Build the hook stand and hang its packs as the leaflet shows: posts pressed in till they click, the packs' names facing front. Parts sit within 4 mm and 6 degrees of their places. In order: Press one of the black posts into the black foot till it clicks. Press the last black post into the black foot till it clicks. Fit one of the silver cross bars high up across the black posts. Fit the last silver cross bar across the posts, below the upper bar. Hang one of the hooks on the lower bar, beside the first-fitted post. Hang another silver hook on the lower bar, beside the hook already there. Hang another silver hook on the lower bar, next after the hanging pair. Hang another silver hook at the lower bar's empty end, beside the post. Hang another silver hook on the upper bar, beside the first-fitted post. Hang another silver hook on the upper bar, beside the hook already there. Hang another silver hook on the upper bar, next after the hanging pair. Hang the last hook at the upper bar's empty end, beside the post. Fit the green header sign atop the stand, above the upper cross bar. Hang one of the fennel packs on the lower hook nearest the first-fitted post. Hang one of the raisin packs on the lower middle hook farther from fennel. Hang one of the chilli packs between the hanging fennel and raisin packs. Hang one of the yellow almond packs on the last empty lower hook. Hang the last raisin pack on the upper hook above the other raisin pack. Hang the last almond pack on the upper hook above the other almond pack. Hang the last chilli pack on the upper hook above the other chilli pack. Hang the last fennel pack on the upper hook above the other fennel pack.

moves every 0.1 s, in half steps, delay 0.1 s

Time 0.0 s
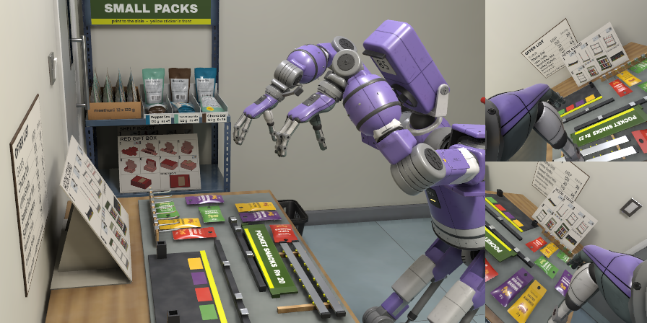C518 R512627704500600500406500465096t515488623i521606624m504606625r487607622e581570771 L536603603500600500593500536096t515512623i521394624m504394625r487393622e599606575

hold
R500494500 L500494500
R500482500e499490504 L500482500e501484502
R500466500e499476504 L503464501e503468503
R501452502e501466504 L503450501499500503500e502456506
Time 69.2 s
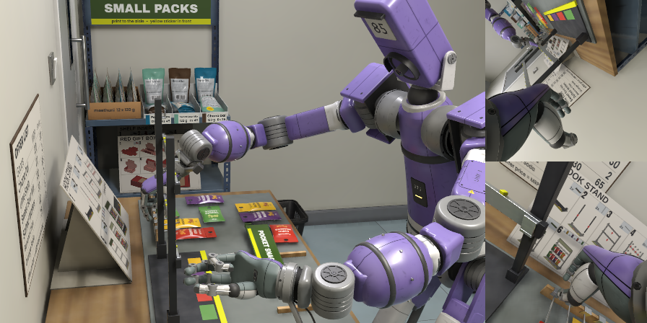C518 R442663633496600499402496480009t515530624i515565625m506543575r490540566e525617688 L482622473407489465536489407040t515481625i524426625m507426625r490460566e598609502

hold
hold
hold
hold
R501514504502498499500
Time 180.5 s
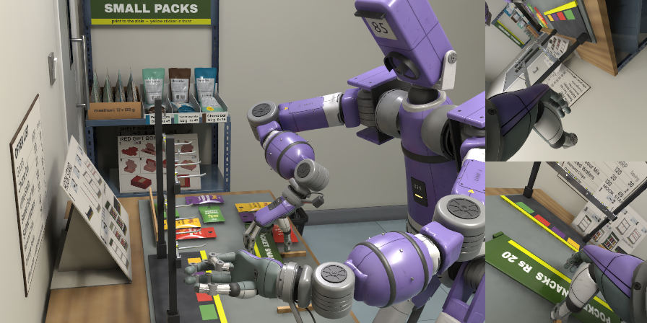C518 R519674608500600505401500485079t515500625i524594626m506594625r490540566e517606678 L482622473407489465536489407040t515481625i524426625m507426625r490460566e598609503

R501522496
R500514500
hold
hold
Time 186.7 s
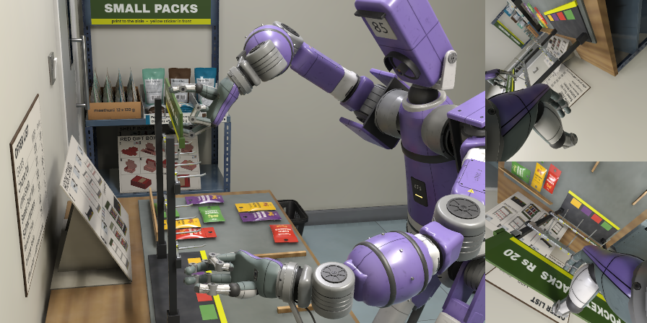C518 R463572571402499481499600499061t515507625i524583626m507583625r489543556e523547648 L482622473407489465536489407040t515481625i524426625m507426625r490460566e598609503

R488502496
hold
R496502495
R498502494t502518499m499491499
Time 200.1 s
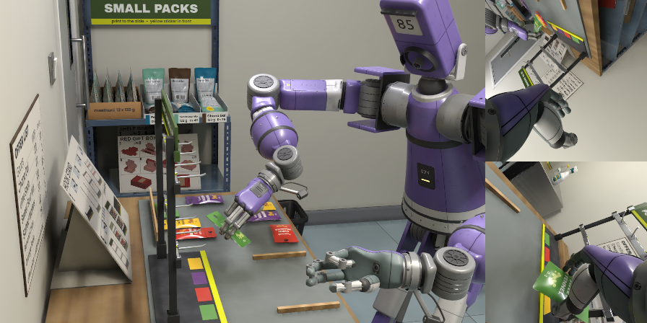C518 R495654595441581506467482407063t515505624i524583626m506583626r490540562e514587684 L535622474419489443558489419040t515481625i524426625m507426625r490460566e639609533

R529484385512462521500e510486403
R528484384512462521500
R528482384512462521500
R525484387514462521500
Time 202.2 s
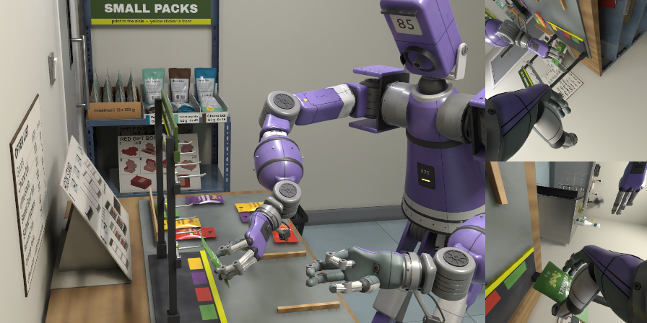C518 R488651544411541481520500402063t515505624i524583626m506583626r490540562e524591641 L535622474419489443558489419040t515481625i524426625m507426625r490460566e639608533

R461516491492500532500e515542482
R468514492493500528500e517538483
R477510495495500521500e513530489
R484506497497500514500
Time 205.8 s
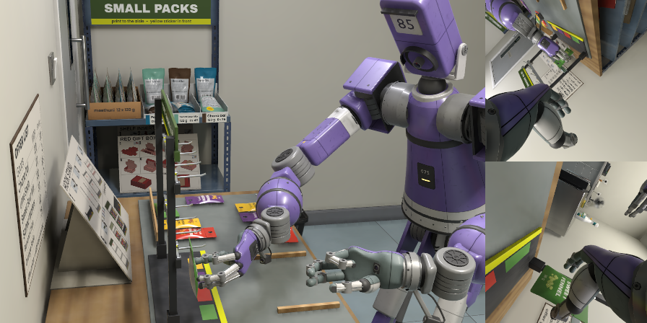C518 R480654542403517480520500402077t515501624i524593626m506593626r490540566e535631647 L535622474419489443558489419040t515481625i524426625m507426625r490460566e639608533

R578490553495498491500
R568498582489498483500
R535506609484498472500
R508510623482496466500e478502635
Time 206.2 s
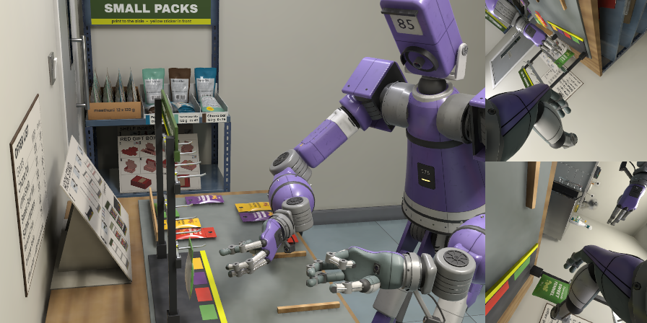C518 R495653554406524478521493403077t515501624i524593626m506593626r490540566e535637660 L535622474419489443558489419040t515481625i524426625m507426625r490460566e639609533

R493512630485496465500e477482642
R491512629490496465500e483468638
R488512627492496467500e489454636
R486510628495498468500
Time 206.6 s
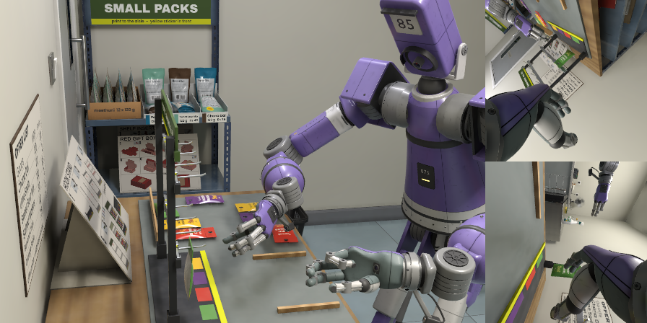C518 R495656581415544471521478405077t515501624i524593626m506593626r490540566e531635689 L535622474419489443558489419040t515481625i524426625m507426625r490460566e639608533

R483510629499498467500
R482510628501496468500
R480508628503496467500
R478508629506496468500
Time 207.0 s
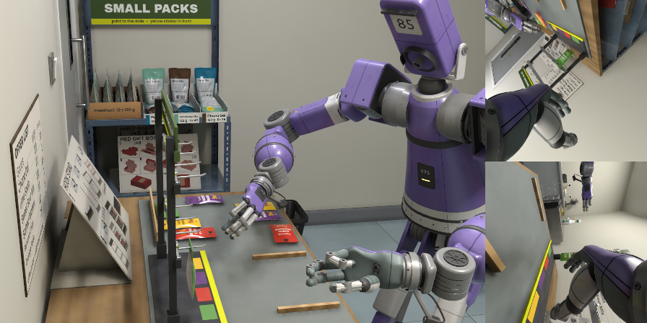C518 R492658607427561469518473405077t515501624i524593626m506593626r490540566e531620715 L535622474419489443558489419040t515481625i524426625m507426625r490460566e639608533

R476508628508496469500
R474508628510498469500
R474508628510498469500
R473506631511496471500
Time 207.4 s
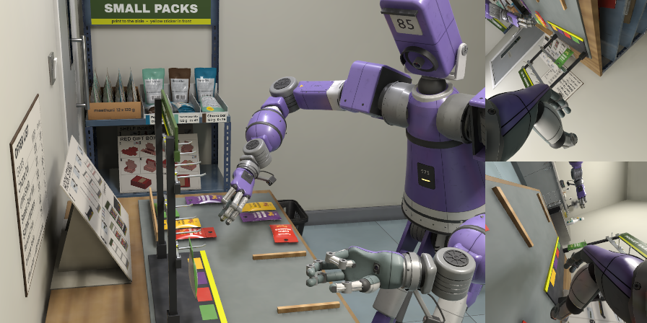C518 R489660634443577471515474404077t515501624i524593626m506593626r490540566e535597731 L535622474419489443558489419040t515481625i524426625m507426625r490460566e639609533

R473508631513496470500e519418519
R471506632515496471500e517432511
R473508631517496471500
R470506630517494471500
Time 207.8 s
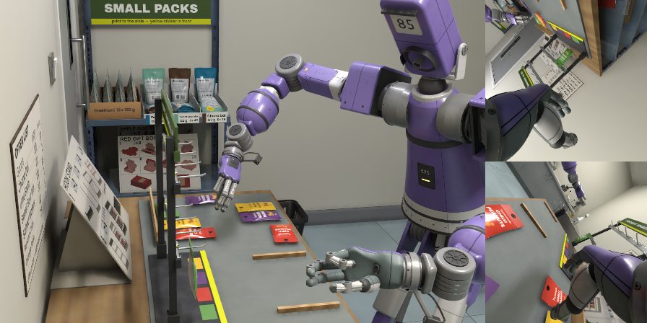C518 R484662660460589476514480403077t515501624i524593626m506593626r490540566e539580735 L535622474419489443558489419040t515481625i524426625m507426625r490460566e639609533

R469506628517494471500
R467506629520496472500
R466506629520494472500
R467508622520494474500
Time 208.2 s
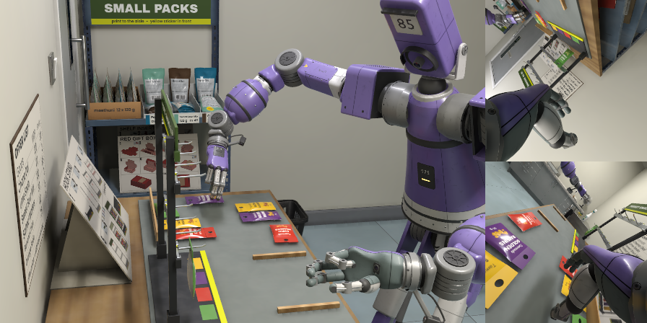C518 R479663686480597485516489402077t515501624i524593626m506593626r490540566e539576734 L535622474419489443558489419040t515481625i524426625m507426625r490460566e639608533

R470516613519494476500
R473526601518496479500
R485548571514500485500
R496562536507502491500
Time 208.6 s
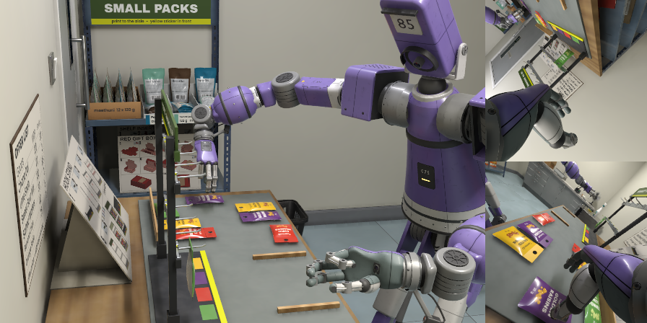C518 R474667709495600496520497402077t515501624i524593626m506593626r490540566e536593732 L535622474419489443558489419040t515481625i524426625m507426625r490460566e639608533

R500544511
R501520502
hold
R500502500502500499500
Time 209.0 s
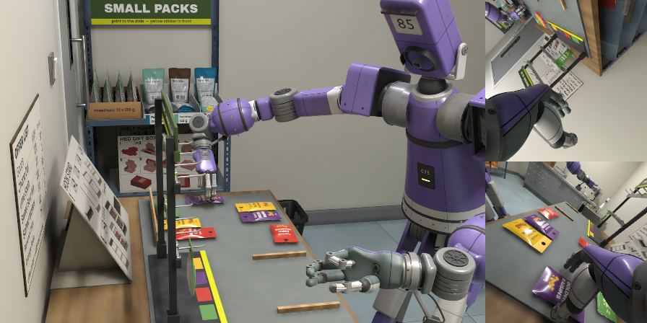C518 R474674711498600497519498402077t515501624i524593626m506593626r490540566e535605728 L535622474419489443558489419040t515481625i524426625m507426625r490460566e639608533

hold
hold
hold
R500520500t500503500i500499500m500498500
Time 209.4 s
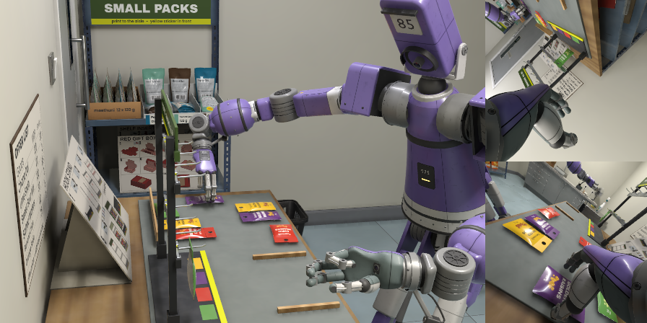C518 R474674711498600498519499402077t515501624i524593626m506593626r490540566e535605728 L535622474419489443558489419040t515481625i524426625m507426625r490460566e639608533

R498536501501500497500i499500500m500499500
R499530498t500508500i499497500m500497499r500500499
Rt500502500i500496500m500497500r500500501
Rt500507501i500498500m500497500r499500500
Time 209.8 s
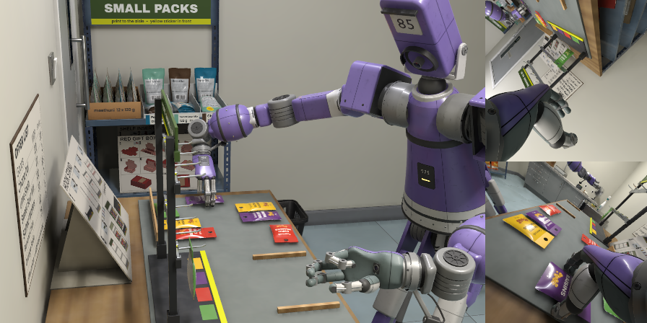C518 R473679711499600499519499402073t515503624i523591626m506590625r490540565e533609725 L535622474419489443558489419040t515481625i524426625m507426625r490460566e639608533

Rt500514500i500495500m500494500r500500498
R500506500t501518499i500494500m500492499r500500497
Rt501516499r500500497
Rt500496500i500502500m500503500r500500502
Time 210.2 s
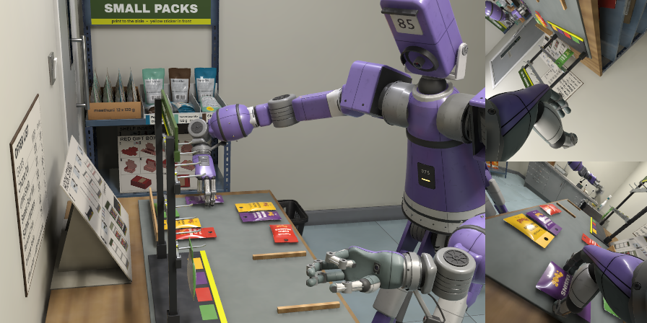C518 R473679711499600499519499402062t515509624i524587626m506586625r490540563e533609725 L535622474419489443558489419040t515481625i524426625m507426625r490460566e639608533

Rt500494500i500503500
Rt500494500m500503500
R503496501t499494500
R498502501500500500500t499494500i500499500m500500501
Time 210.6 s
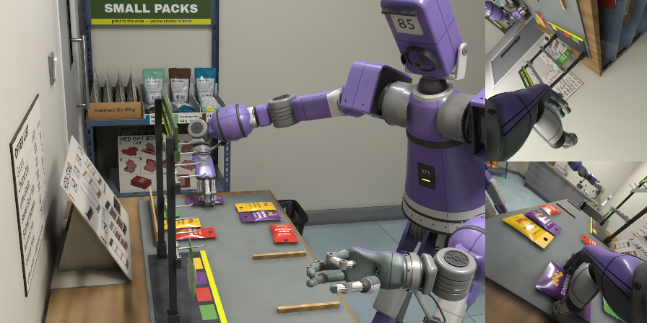C518 R473679711499600499519499402068t515507624i524589626m506589625r490540566e533609725 L535622474419489443558489419040t515481625i524426625m507426625r490460566e639608533

Rt500498500i500499500m500499500
R499502498t500502500
hold
hold
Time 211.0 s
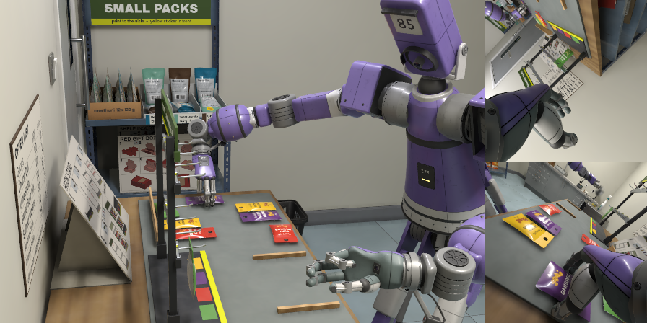C518 R473679711499600499519499402071t515503624i524588626m506589625r490540566e533609725 L535622474419489443558489419040t515481625i524426625m507426625r490460566e639608533

Rt500502500
R500502500
R500504500t500502500
hold
hold
Rt500502500
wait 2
Rt500506500i500496500m500495500
hold
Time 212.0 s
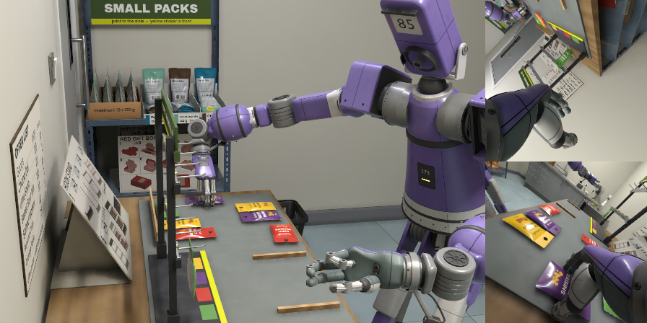C518 R473679711499600499519499402069t515505624i524589626m506589625r490540566e533609724 L535622474419489443558489419040t515481625i524426625m507426625r490460566e639608533

Rt500506500i500496500m500495500
Rt500501500i500495500m500500501
hold
Ri500495500
R500506500t500506500i500499500m500498500
Rt501509500i500499500m500497499r500500497
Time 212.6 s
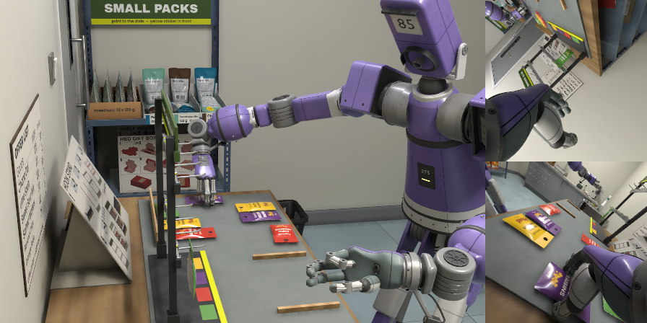C518 R473679711499600499519499402064t515506624i524584625m506585625r490540566e533609724 L535622474419489443558489419040t515481625i524426625m507426625r490460566e639608533

hold
Ri500498500m500496500r500500497
Rt501509500i500497500r500500497
hold
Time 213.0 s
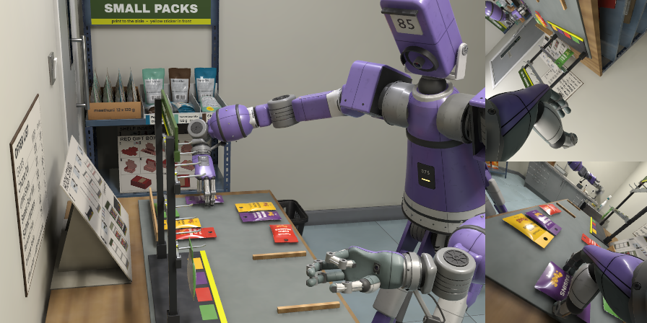C518 R473679711499600499519499402063t515507624i524585625m506585625r490540563e533609724 L535622474419489443558489419040t515481625i524426625m507426625r490460566e639608533

Rr500500497
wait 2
Rt500507500m500497500r500501499
Rt500506500i499498500m500498500r500501500e497492499
Rt500505500r500501501
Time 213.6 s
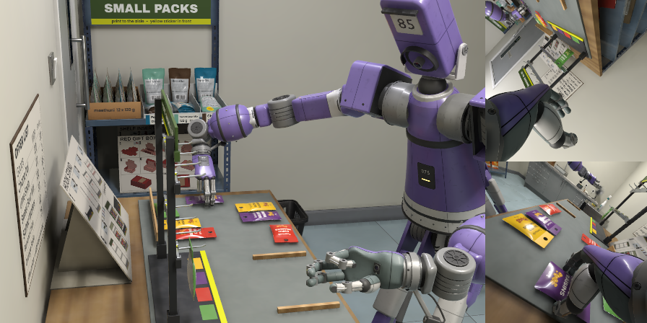C518 R473679711499600499519499402063t515507624i524585625m506584625r490541559e533609724 L535622474419489443558489419040t515481625i524426625m507426625r490460566e639608533

Ri500499500r500500502e496486499
Rm500499500r500500502
Rt501505500e495486498
Rr500500502
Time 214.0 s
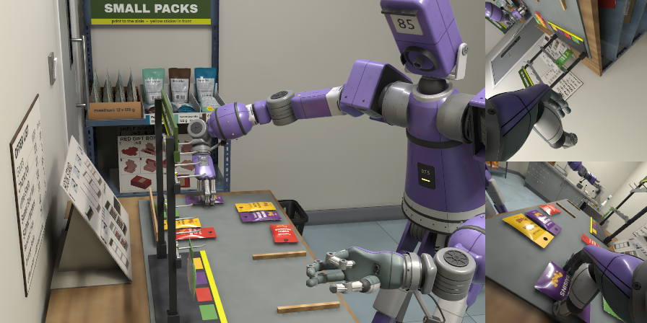C518 R473679711499600499519499402063t515507624i524585625m506584625r490541561e532606724 L535622474419489443558489419040t515481625i524426625m507426625r490460566e639609533

Rt501504500e494488496
hold
Re494490496
hold
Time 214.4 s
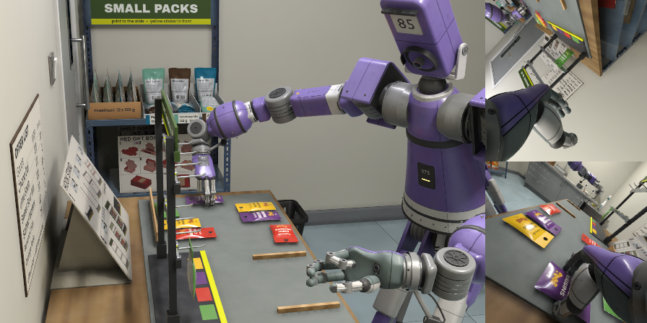C518 R473679711499600499519499402063t515507624i524585625m506585625r490541562e531604724 L535622474419489443558489419040t515481625i524426625m507426625r490460566e639608533

R500498500r500499501
R500486500
R499466498
R501448496498502501500
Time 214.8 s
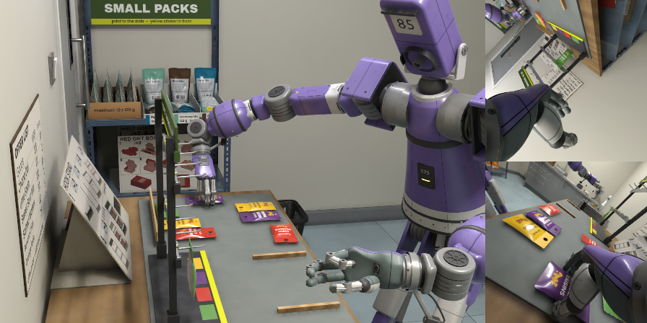C518 R473678711499600499519499402063t515507624i524585625m506585625r490540563e531602725 L535622474419489443558489419040t515481625i524426625m507426625r490460566e639609533

R506446475492508503500t500504501
R510454445486516507500
R517466417478522510500
R520478397475526513500
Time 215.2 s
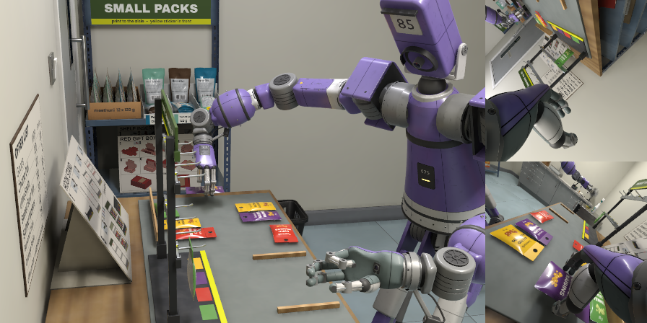C518 R474668705496600495514495401063t515507625i524585625m506585625r490540563e535593732 L535622474419489443558489419040t515481625i524426625m507426625r490460566e639608533

R523486386474526516500e530464530
R526488382474524516500e522478520
R526486378477522519500e515488514
R526486382481520519500
